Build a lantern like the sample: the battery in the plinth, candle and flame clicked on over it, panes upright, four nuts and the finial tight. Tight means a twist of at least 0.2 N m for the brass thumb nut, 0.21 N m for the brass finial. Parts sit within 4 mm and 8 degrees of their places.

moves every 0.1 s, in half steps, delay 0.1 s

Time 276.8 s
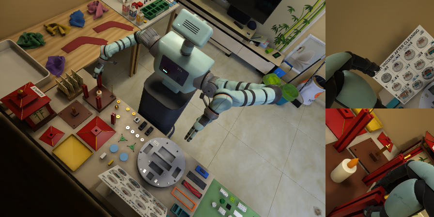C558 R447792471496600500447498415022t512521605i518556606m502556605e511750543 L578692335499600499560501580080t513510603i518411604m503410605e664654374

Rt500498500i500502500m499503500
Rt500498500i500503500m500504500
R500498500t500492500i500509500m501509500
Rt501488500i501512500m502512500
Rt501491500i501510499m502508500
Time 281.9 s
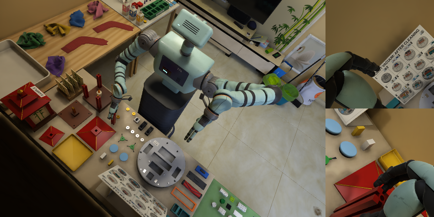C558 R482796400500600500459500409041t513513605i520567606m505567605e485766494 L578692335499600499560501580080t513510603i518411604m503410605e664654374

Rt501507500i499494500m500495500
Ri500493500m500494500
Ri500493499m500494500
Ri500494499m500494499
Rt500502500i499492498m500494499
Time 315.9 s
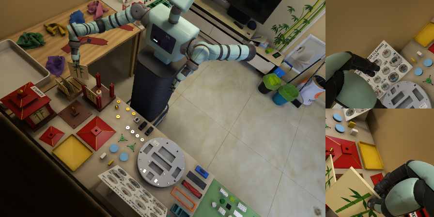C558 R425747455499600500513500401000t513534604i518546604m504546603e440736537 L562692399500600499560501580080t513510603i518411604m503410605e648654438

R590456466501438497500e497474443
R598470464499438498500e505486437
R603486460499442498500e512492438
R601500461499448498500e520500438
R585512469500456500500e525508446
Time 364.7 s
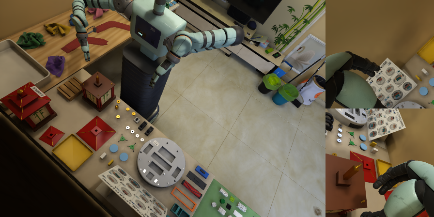C558 R433741470500600500525500403038t512514604i520565605m506565605e411707562 L534675391500600499561501579080t513510603i518411604m503410605e617630437

R500466500e493424504 L501466502e495452508
R501480502e495440503 L501482502e498464504
Re497468502
hold
hold
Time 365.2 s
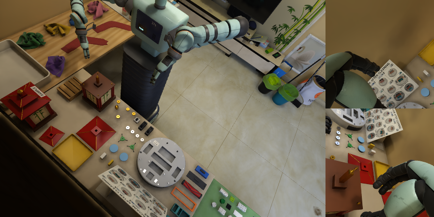C558 R433737470501600500525500403038t512514604i520565605m506565605e410694563 L534671391500600499561501579080t513510603i518411604m503410605e617623438

hold
hold
R501496502 B501503500
B503511500
B506522500
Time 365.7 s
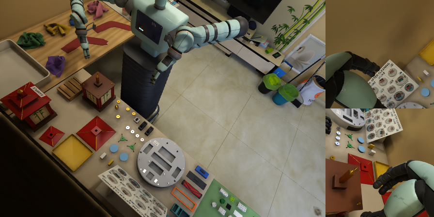C558 R434737469501600500525499403038t512514604i520565605m506565605e411694561 L534670390500600499561501579080t513510603i518411604m503410605e618623437

B509533500
B512542500
B514550499
B515556499
B516560500
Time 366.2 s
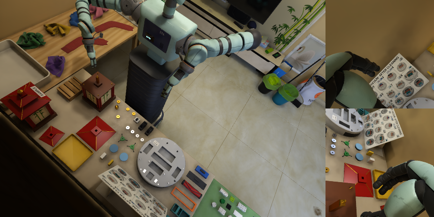C558 R450737448501600500525500403038t512514604i520565605m506565605e426694541 L551671368500600499561501579080t513510603i518411604m503410605e634624416

B517561500
B516561500
B516559500
B515554499
B513548499
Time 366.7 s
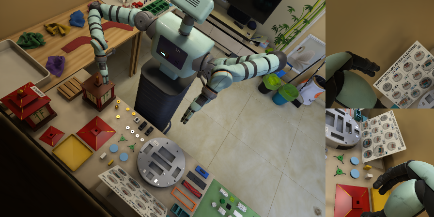C558 R471737420501600500524500403038t512514604i520565605m506565605e447694514 L571671341499600499561501579080t513510603i518411604m503410605e654623389

B511541500
B508531500
B505520500
B502509500
hold
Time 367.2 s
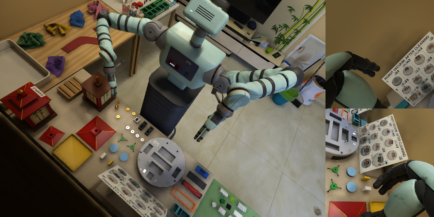C558 R481737408500600500524500403038t512514604i520565605m506565605e457694503 L581671329499600499561501579080t513510603i518411604m503410605e663623378

hold
hold
hold
hold
hold
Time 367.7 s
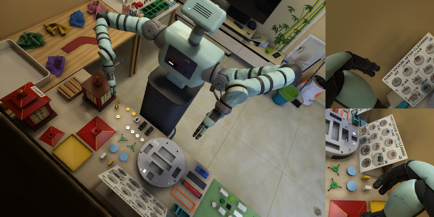C558 R479737410501600500524500403038t512514604i520565605m506565605e457694502 L579671330500600499561501579080t513510603i518411604m503410605e663623377

hold
hold
hold
R508524512t500498500i500501500m500502500
R518552517t500497500i500503500m500503500
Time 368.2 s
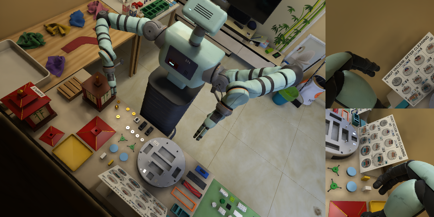C558 R480737409501600500524500403038t512514604i520565605m506565605e457694502 L580671330500600499561501579080t513510603i518411604m503410605e663623377

R527572520500502500500
R532586524
R537600528500504500500
R538608530
R539610532499504503500e554578529
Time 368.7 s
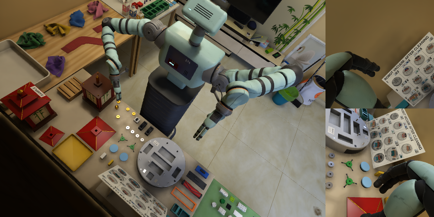C558 R489765417501600500522500402044t512511604i520568605m506568605e465711509 L580671330500600499561501579080t513510603i518411604m503410605e663623377

R538610533499504503500e562576529
R538610533
R539610532500504500500
R537606528
R533598526499502503500
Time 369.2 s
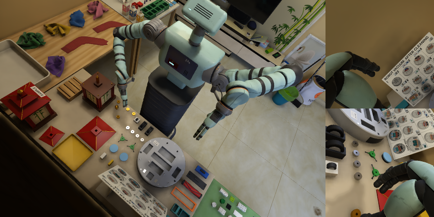C558 R499797425501600500519500402044t512511604i520568605m506568605e482729515 L580671330500600499561501579080t513510603i518411604m503410605e663623377

R530584524499502503500
R523568521500502500500
R517552515500502500500
R514538510
R507520507
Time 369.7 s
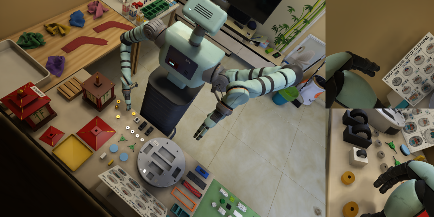C558 R505815430500600500517500402044t512511604i520568605m506568605e491736516 L580671330500600499561501579080t513510603i518411604m503410605e663623377

hold
hold
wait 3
R501498497
hold
hold
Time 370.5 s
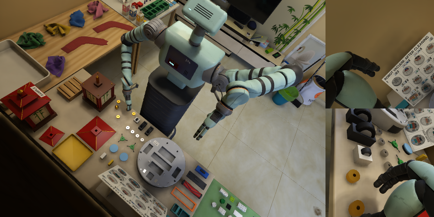C558 R505816430500600500517500402044t512511604i520568605m506568605e492737516 L580671330500600499561501579080t513510603i518411604m503410605e663623377

hold
R498516501
R498534504
R498536504
R498532501
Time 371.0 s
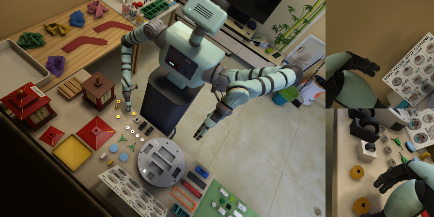C558 R505822431500600500517500402044t512511604i520568605m506568605e492738513 L580671330500600499561501579080t513510603i518411604m503410605e663623377

R500526500
R500520500
R500510500
hold
hold
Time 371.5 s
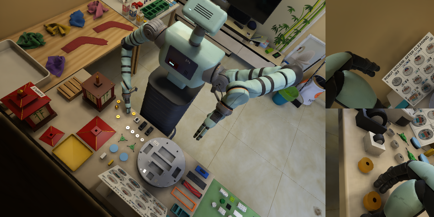C558 R505827430500600500517500402044t512511604i520568605m506568605e493740511 L580671330500600499561501579080t513510603i518411604m503410605e663623377

R501498502t500504500i500497500m500497500
Rt500506500i500495500m500495500
Ri500495500m500495500
Rt500504500i500495500m500495500
Rt500504500i500495500m500495500
Ri500495500m500495500
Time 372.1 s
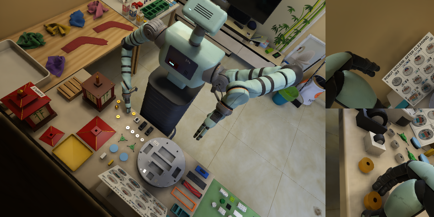C558 R505827431500600500517500402032t512517604i520561605m506561605e493740511 L580671330500600499561501579080t513510603i518411604m503410605e663623377

Rt500503500i500494500m500495500
Rt500503500i500494500m500495500
Rt500503500i500494500m500495500
Rt500504500i500494500m500495500
Rt500499500i500499500m500495500
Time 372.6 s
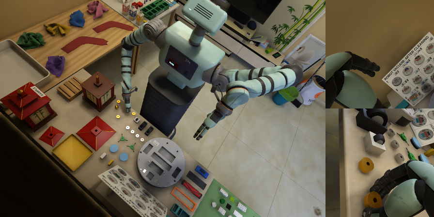C558 R505827431500600500517500402021t512521604i520554606m506554605e493740511 L580671330500600499561501579080t513510603i518411604m503410605e663623377

Rt501505499i499497499m500498499
Rt501511498i499495498m499497498
R500494500
R500484500t501510498
R498468501t501510497i499493498m500496498
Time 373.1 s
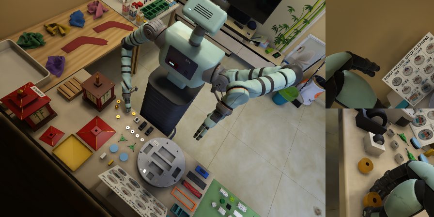C558 R505826430500600500518500402018t513522604i520553606m505553605e493739512 L580671330500600499561501579080t513510603i518411604m503410605e663623377

R494450502500498500500
R481426503500490500500t501510498m500496499
R467408507500484500500
R458396508502480499500t501512497i499493498m500495499
R452388510502476499500t501514497i499492498m500495498
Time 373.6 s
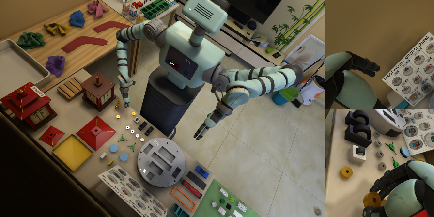C558 R500808432499600500526500403018t513522604i520553606m505552605e483730516 L580671330500600499561501579080t513510603i518411604m503410605e663623377

R449386509499474498500t501514496e413378489
R449386509499472498500e425368486
R449386509502470499500i498491497e439364482
R445388511502468499500m500494497e462376489
R437392512502468499500e483394499
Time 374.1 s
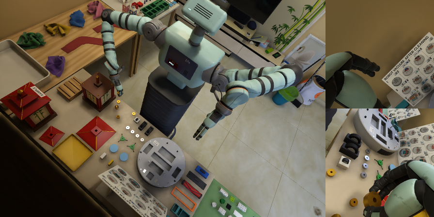C558 R485777434499600500550501414017t512522604i520552606m505552605e462697513 L580671330500600499561501579080t513510603i518411604m503410605e663623377

R428400513501466497500e496422505
R414412517501466497500
R402426518499468498500
R390448521499468498500
R381472522499468498500
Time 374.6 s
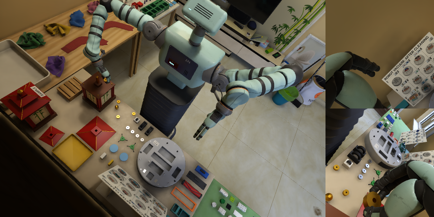C558 R459753440500600500577500436017t512522604i520552606m506552605e460677513 L580671330500600499561501579080t513510603i518411604m503410605e663623377

R381498522500470500500
R385522521501472502500
R404552516501474502500t502514496m500496498
R428572513501478502500
R456574509502482503500
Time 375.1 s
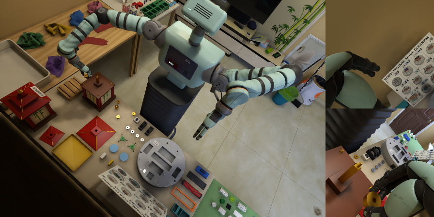C558 R431763445502600500591498458017t512522604i520552606m506552605e455693499 L580671330500600499561501579080t513510603i518411604m503410605e663623377

R479568504500486504500
R492556503500490504500
R498542504502494503500
R501522502
hold
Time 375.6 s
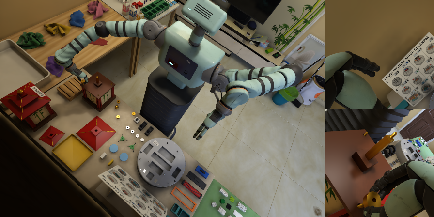C558 R427776446501600501594500465017t512522604i520552606m506552604e456703490 L580671330500600499561501579080t513510603i518411604m503410605e663623377

Rt502512497i499493498m499496499
Rt502510498m499497500
hold
Rm500497499
hold
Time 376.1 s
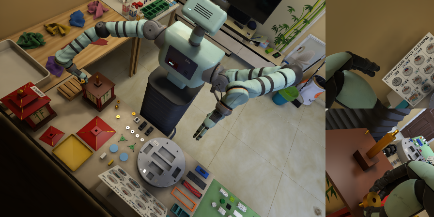C558 R427777445500600501594500465018t512522604i520552606m505552605e456703490 L580671330500600499561501579080t513510603i518411604m503410605e663623377

R506496501
hold
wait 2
R501498502
R501502502
R502506499
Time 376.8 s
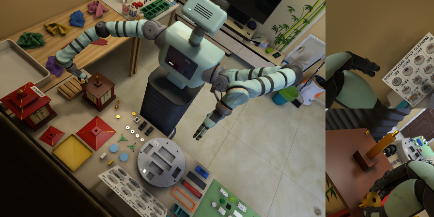C558 R427777446500600501594500465018t512522604i520552606m505552605e456703490 L580671330500600499561501579080t513510603i518411604m503410605e663623377

R502506499
R501506502
R503508501
R503508501
R503508501
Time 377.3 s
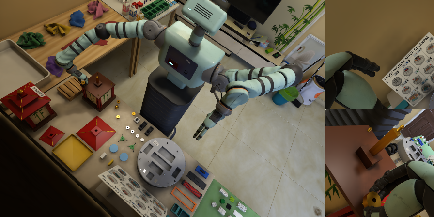C558 R427780445500600501594500465018t512522604i520552606m505552605e457705489 L580671330500600499561501579080t513510603i518411604m503410605e663623377

R503504501
hold
hold
Re503512501
Re511526502
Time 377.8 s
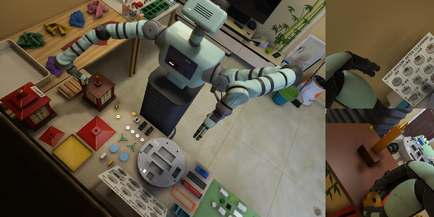C558 R428781445500600501594500465018t513522604i520552606m505552605e457707488 L580671330500600499561501579080t513510603i518411604m503410605e663623377

Re514532503
Rt501513497m500497499e514534500
Rt501511497e517536496
Rt501513497i499492498e517534494
Rt502514496i498491497m500496498e515532490
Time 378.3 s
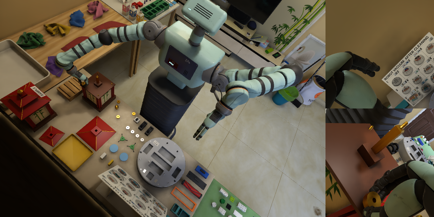C558 R428781445500600501594500465018t512522604i520552606m505552605e462716488 L580671330500600499561501579080t513510603i518411604m503410605e663623377

R503498501500516500500e521536503
R503500501500558500500
R500500500500594500500m500496499
R500498500498606501500e547528589
R501498502498608501500
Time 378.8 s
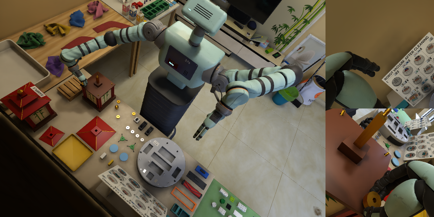C558 R427781445501600501557501418017t512522604i520552606m506551605e470724501 L580671330500600499561501579080t513510603i518411604m503410605e663623377

R500500500498608501500
R500500500498608501500
R500498500497608499500e555520557
R502500499497608499500
R502500499498608501500e559542510
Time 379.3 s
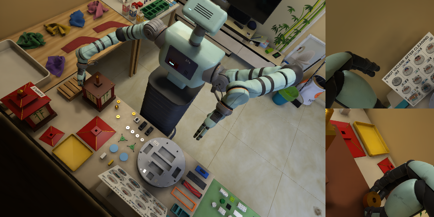C558 R427782445501600500459501409017t511522604i520552606m506552605e484729518 L580671330500600499561501579080t513510603i518411604m503410605e663623377

R502498499498608501500
R501498497498608501500e568576442
R501500497498608501500
R501500497501608502500
R501498497503592501500
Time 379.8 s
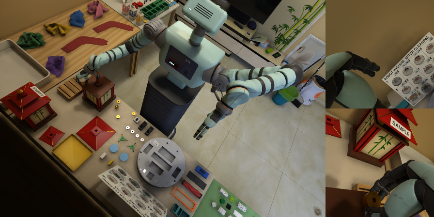C558 R427781446501600498401500489017t512522604i520552606m506551605e502748501 L580671330500600499561501579080t513510603i518411604m503410605e663623377

R501498497501550502500
R500500496501514502500
hold
Rt505515496
R499498503500500500500
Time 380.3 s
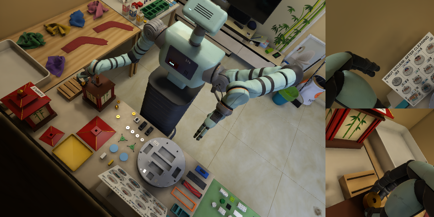C558 R427782446500600499401500511017t511522604i520552605m506551605e505751493 L580671330500600499561501579080t513510603i518411604m503410605e663623377

hold
hold
hold
hold
hold
hold
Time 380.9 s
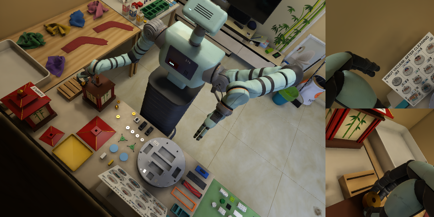C558 R427781446500600499401500511017t512522604i520552606m506551605e505751493 L580671330500600499561501579080t513510603i518411604m503410605e663623377

hold
R499498498500496500500t503512497i499493498m500498499
R500498496500492500500t501505499i500497499m500499499
R500498496500492500500t500499500i500501500m500501500
R500498496500484500500t500499500i500501500m500501500
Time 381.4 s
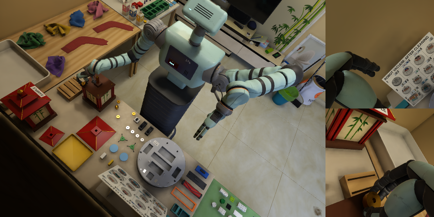C558 R427781446500600499400500507019t512520604i520553606m506552605e504750495 L580671330500600499561501579080t513510603i518411604m503410605e663623377

R501500497500450500500t500499500i500502500m500502500
R502498499500414500500t500498500i500502500m500502500
R503496501500398500500t500495500i500506500m500506500
R504496502498394501500t500494500i500508500m500510500
R504496502497394499500t501497500m500507500
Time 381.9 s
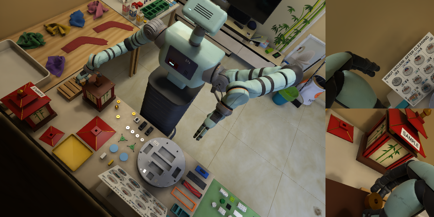C558 R427782445500600501423500436031t512516604i520559606m506559605e493737516 L580671330500600499561501579080t513510603i518411604m503410605e663623377

R502496503499394498500t501501500e432426531
R499494503499394498500
R499494498497394499500e446472468
R500494496497394499500
R501494497499394498500
